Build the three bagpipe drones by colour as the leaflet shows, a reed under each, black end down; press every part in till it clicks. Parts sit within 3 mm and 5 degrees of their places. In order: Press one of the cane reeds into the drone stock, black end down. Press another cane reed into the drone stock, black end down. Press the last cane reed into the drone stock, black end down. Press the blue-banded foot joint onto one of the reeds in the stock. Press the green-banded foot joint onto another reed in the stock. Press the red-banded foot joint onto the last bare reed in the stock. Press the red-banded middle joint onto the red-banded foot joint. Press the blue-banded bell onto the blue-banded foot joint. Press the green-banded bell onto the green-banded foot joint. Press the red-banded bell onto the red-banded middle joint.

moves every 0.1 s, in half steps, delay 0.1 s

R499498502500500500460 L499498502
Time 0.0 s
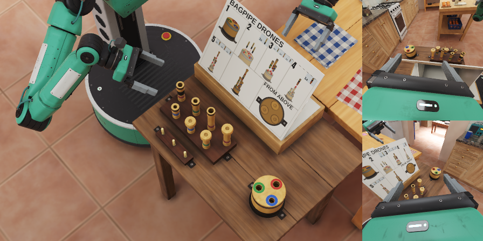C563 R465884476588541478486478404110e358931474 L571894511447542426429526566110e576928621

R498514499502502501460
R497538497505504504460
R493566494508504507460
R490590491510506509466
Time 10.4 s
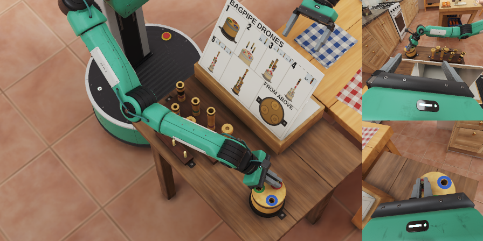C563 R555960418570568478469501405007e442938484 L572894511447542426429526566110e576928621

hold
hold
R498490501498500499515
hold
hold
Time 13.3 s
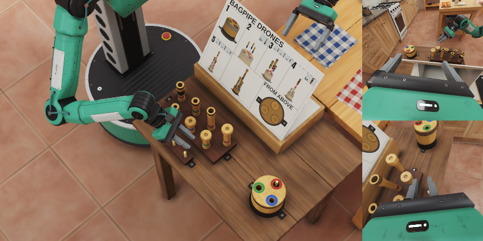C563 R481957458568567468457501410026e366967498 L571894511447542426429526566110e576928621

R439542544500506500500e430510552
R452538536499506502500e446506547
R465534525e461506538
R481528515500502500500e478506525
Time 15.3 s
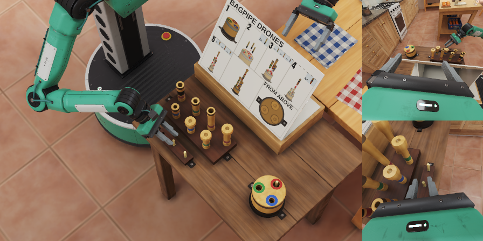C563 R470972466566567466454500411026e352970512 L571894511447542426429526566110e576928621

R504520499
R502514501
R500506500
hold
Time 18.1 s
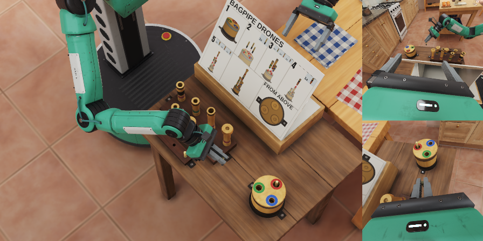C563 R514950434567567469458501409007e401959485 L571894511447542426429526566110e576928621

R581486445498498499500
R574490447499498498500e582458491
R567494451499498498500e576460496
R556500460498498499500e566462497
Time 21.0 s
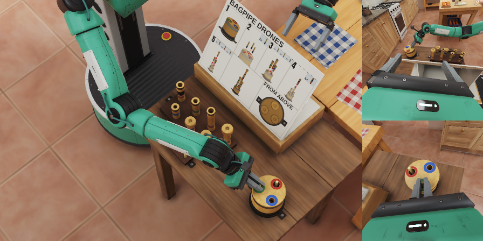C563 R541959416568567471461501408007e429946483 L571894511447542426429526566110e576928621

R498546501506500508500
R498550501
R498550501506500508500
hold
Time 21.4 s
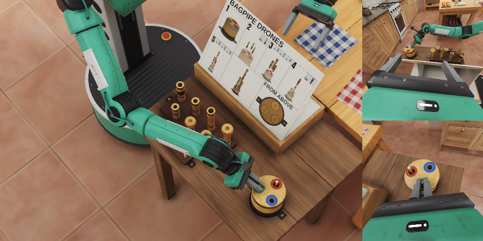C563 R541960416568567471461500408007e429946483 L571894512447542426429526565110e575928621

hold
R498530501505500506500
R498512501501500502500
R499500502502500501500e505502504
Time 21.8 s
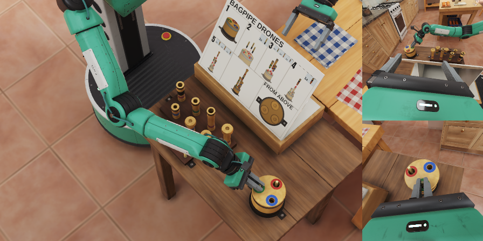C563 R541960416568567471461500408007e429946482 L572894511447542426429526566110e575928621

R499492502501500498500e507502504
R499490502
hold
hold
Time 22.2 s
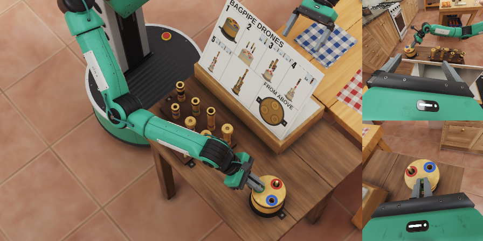C563 R541960416568567471461501408007e429947483 L572894511447542426429526566110e576928621

L497498503
R499490502499500498515
hold
R497494503500500500500
hold
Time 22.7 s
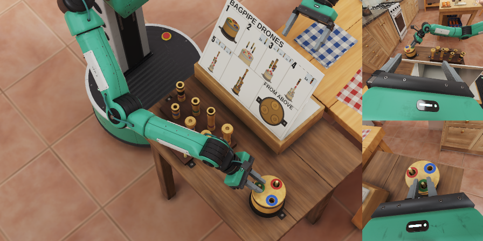C563 R541958416569566471461501408022e429946483 L571894511447542426429526566110e576928621

hold
hold
hold
R496474501
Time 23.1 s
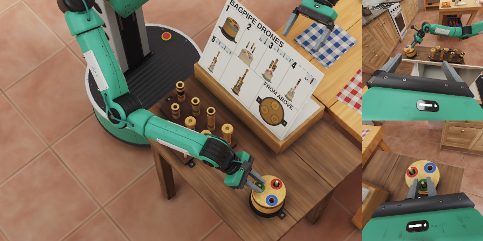C563 R541959416569567471461501408022e429946483 L571894511447542426429526566110e576928621

R490452505500500500504
R459458525498502499500
R426484545
R409500552501504498500e416556514
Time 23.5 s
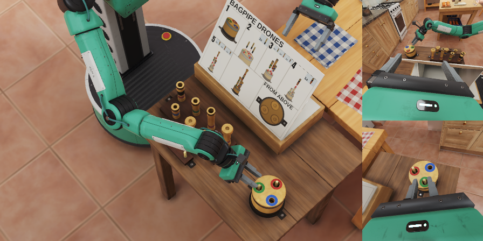C563 R533952421568567470460500408026e420950482 L572894511447542426429526566110e576928621

R408510556e414556522
R410518556501502498500
R410520555499504498500
R410522555
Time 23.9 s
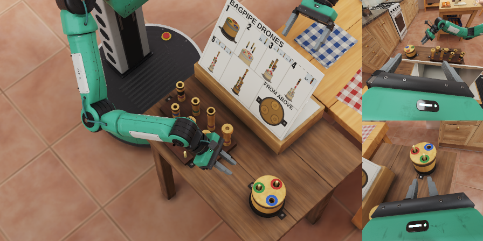C563 R516954432569565468458500409026e405958485 L571894511447542426429526566110e576928621

R410524556500502500500
R410524556501504498500e409530539
R410524556501504498500e410528544
R415526552
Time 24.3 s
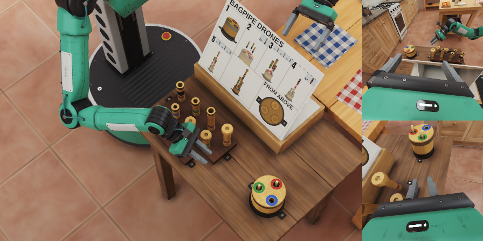C563 R496959444569564466455501410026e384966492 L571894511447542426429526566110e576928621

R425528548500502500500
R438528540498504499500
R453526530
R474524517
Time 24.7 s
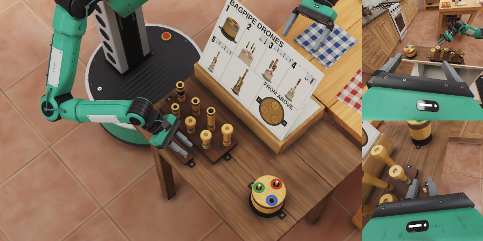C563 R481965453568564464454500411026e366969501 L571894511447542426429526566110e576928621

R489518507
R495510503
hold
hold
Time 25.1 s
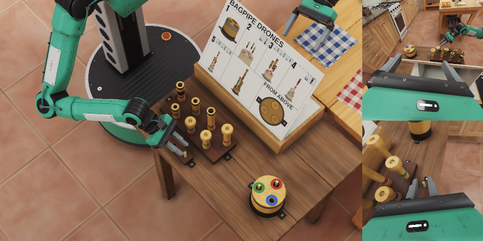C563 R479969455568564464454500411026e361970505 L571894511447542426429526566110e576928621

hold
hold
hold
R501498502
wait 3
R502510499
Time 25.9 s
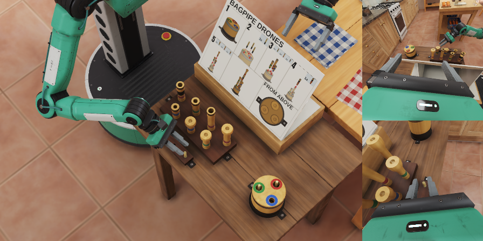C563 R479969455568564464454500411026e361970505 L571894511447542426429526566110e576928621

R505522497
R507528498
R507526498500502500500
R504520499
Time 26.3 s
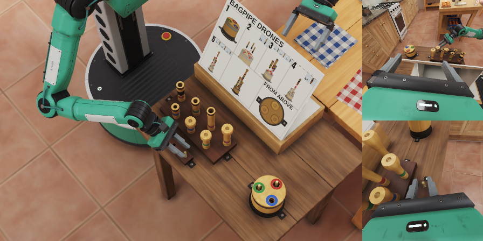C563 R480973454568564464454500411026e362971506 L571894511447542426429526566110e576928621

R502512501
hold
R500500500
R500498500500500500474
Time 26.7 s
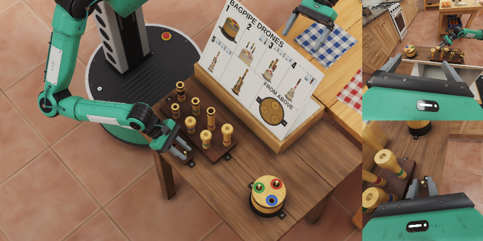C563 R481976454568564464453500412026e362972507 L571894511447542426429526566110e576928621

R499498502
hold
hold
hold
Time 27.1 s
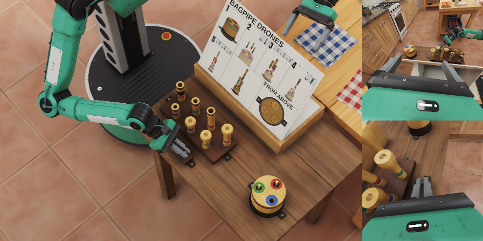C563 R481976454568564464453500412007e363972507 L571894511447542426429526566110e576928621

hold
R498476501
R501454498
R516440490
R534436479
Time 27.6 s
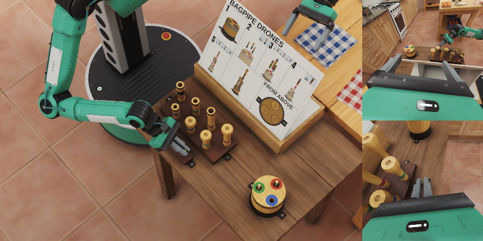C563 R482970453568564464453500412007e363971505 L571894511447542426429526566110e576928621

R551436463500502500500
R564438453501504498500
R572440449
R574440447500504500500
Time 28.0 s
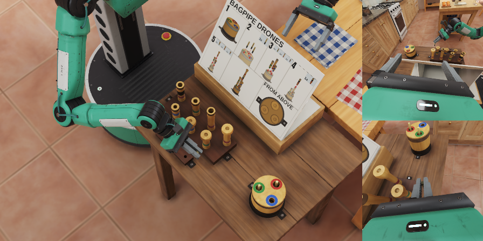C563 R496955443568564463451501413007e383966492 L571894511447542426429526566110e576928621

R574444449e601468462
R574446447498504499500e598464467
R575446445498504499500e595456468
R575450445500504500500e592450473
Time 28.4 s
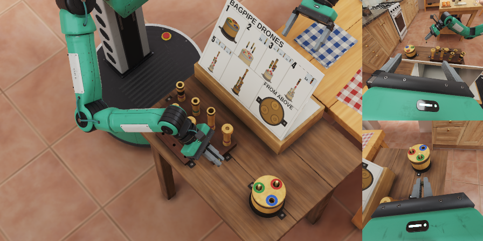C563 R511945432566564461449501414007e400960486 L571894511447542426429526566110e576928621

R579458446e592448478
R582468443498504499500
R584488442498504499500
R584504442
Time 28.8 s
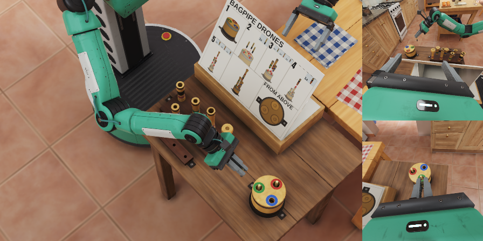C563 R529937419565564460447501415007e419949480 L571894511447542426429526566110e576928621

R576524450501502498500
R567538458
R550544467498502499500e544460501
R535540475
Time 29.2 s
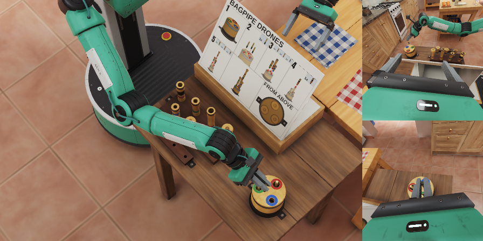C563 R546943408565564459446501416007e435938480 L571894511447542426429526566110e576928621

R520530483
R511522493
R503508497
R498502499
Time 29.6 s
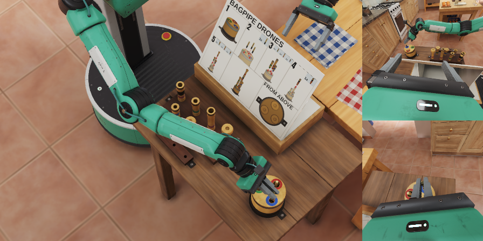C563 R550949404565564458445501416007e441933481 L571894511447542426429526566110e576928621

hold
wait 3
R496496501
hold
hold
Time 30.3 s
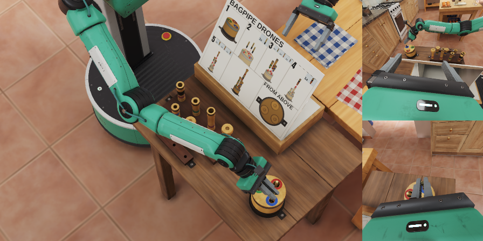C563 R550949404565564458445501416007e440933481 L571894511447542426429526566110e576928621

hold
R498508501
R498520501499502502500
R498528501
R498528501
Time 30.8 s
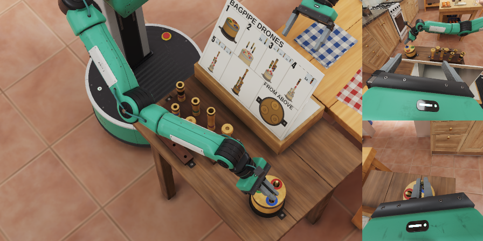C563 R550952404564564458445500417007e441934481 L571894511447542426429526566110e576928621

R496532501
R498532501
R498532501502500501500
R496530501503500503500
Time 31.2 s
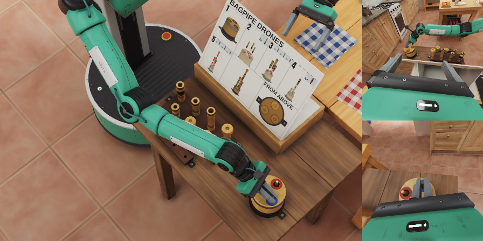C563 R550958404564564458445500417007e440936482 L571894511447542426429526566110e576928621

R496532501505500506500
R494542500504500507500
R494548500506500508500
R494552500508500509500
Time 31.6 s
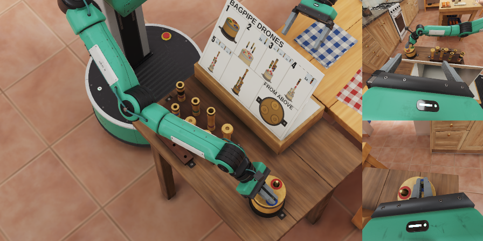C563 R550959404564564458445500417007e442935483 L571894512447542426429526565110e576928621

R494554500
hold
hold
hold
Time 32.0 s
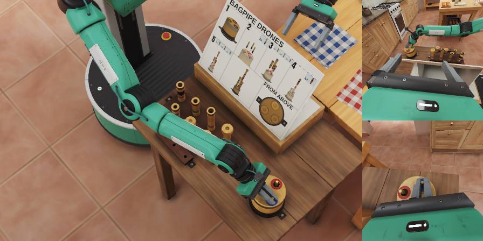C563 R550960404563565459445500416007e442935483 L571894512447542426429526565110e575928621

R494528500503500505500
R496512501499500502500
R495500503500500500500
R495494503499500498500
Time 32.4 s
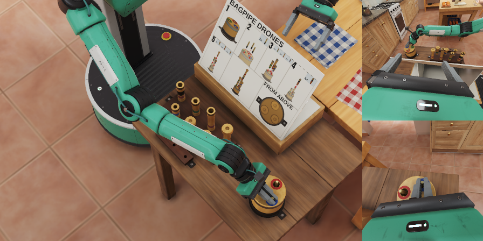C563 R550960404564565458445500416007e441935482 L572894511447542426429526566110e575928621

R498492501
hold
R498492501
hold
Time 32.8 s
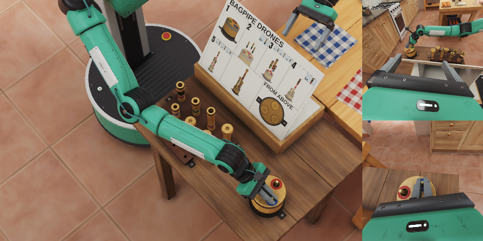C563 R550960404564565458445500416007e440936482 L571894511447542426429526566110e576928621

R496492501498500499515
hold
hold
hold
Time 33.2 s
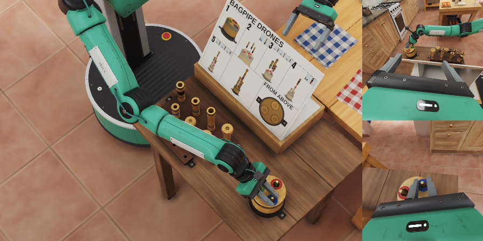C563 R550959404564564458445500416022e440936482 L571894511447542426429526566110e576928621

hold
R499498504
hold
hold
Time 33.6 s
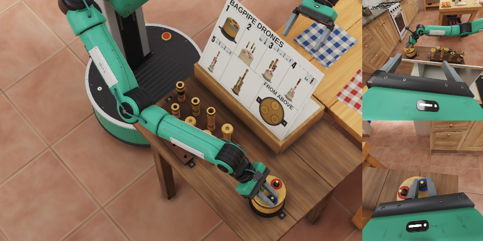C563 R550960404564564458445500416022e440936482 L571894511447542426429526566110e576928621

hold
R493476502
R485452508
R458444527e462524493
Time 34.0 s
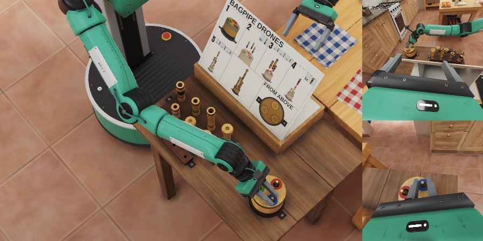C563 R549956404564564458445500416022e439936482 L572894511447542426429526566110e576928621

R429452548
R414458556500498500500
R417462561501496498522
R420470566502494499500
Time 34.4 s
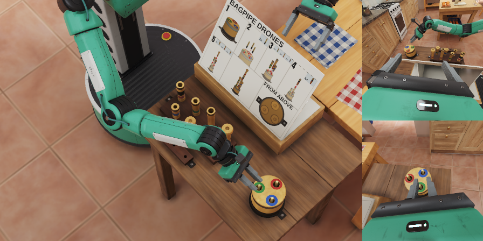C563 R535946415565564458446499416022e425944480 L571894511447542426429526566110e576928621

R419474569502492501500e426532503
R419480574500490500500
R423486577500488500500
R423494581502486501500
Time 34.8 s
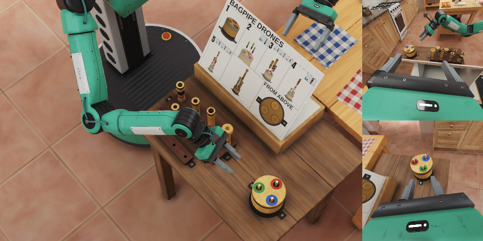C563 R517941431567564462451500413044e407952480 L571894511447542426429526566110e576928621

R427502583502486501500
R431508584500484500500
R434514587500480500500e422522523
R433518591502480501500e423520527
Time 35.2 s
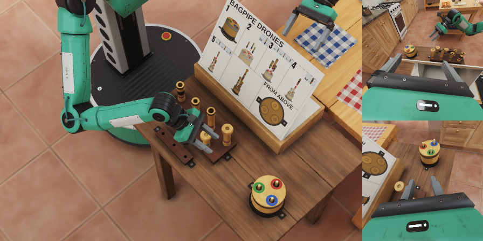C563 R500943451572564471463499407044e384958484 L571894511447542426429526566110e576928621

R435520591502480501500
R436520589500480500500
R436524589500480500500
R437526590502480501500
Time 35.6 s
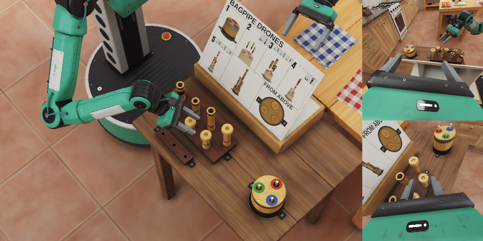C563 R488947469574564481476499403044e370959489 L571894511447542426429526566110e576928621

R439530590502480501500
R446536584500482500500
R455540574500484500500
R468546557502486501500
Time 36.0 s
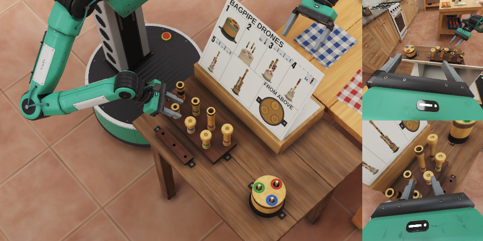C563 R475954487576564492489500401044e351958497 L571894511447542426429526566110e576928621

R483544537502492501500
R494536521500496500500
R501524511
hold
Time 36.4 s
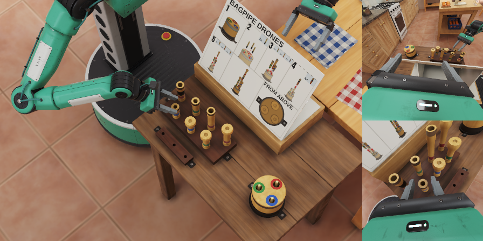C563 R472963494577564496495500400044e343958503 L571894511447542426429526566110e576928621

hold
hold
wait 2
R502500501
hold
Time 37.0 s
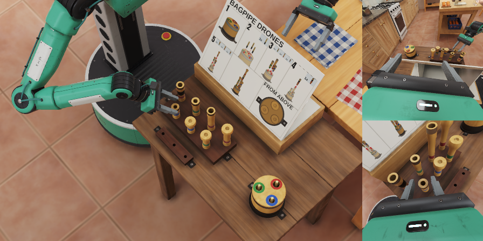C563 R473964495577564496495500400044e343959504 L571894511447542426429526566110e576928621

hold
hold
R501510502
R504522501
R506528502
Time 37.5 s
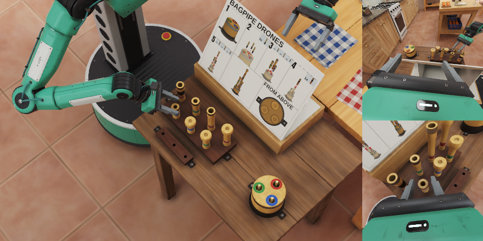C563 R473965495577564496495500400044e343960504 L571894511447542426429526566110e576928621

R506526502
R505520504
R503514503
hold
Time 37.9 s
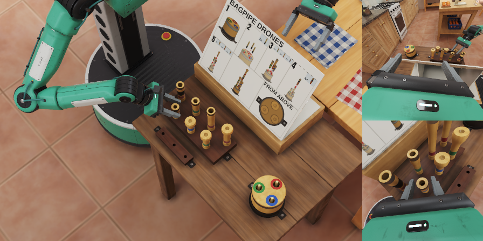C563 R475970495577564496495500400044e344962507 L571894511447542426429526566110e576928621

hold
R498498501501498498460
R498498501501498498460
R500498500500500500460
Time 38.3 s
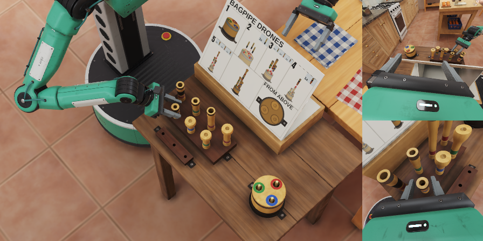C563 R475971495577564497496500400044e344962507 L571894511447542426429526566110e576928621

R499498502500500500473
R499498502
hold
hold
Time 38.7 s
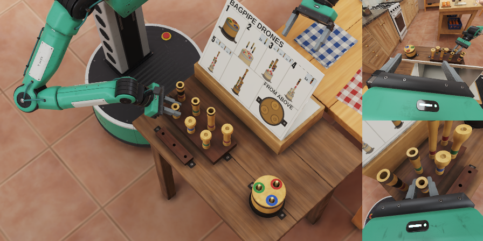C563 R475971495577564497496501400026e344962507 L571894511447542426429526566110e576928621

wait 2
R499476502
R499452502
R501434498
R506422493500502500500
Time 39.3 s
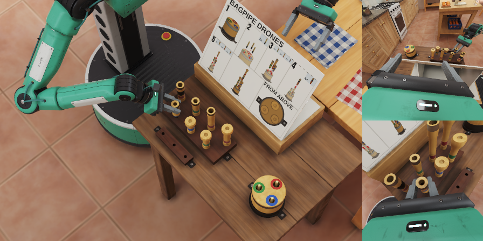C563 R475965495577564497496500400026e345961505 L571894511447542426429526566110e576928621

R516410482500504500500
R528406469500506500500
R542418452500508500500
R554434439500510500500
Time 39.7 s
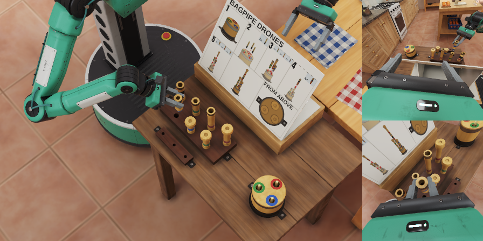C563 R480946489577564494492501400026e355958494 L571894511447542426429526566110e576928621

R561452429500512500500
R567466422498514499500
R567482422499514498500e585500480
R568490420499514498500
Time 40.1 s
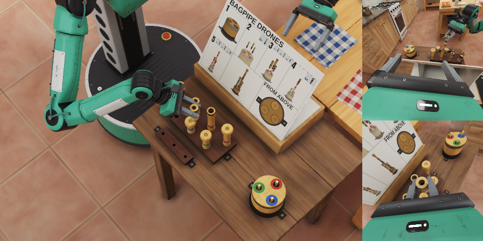C563 R496936470576564486481501402026e379956483 L571894511447542426429526566110e576928621

R568494418500514500500
R571496417500514500500
R568498418498516499500
R568498418498516499500
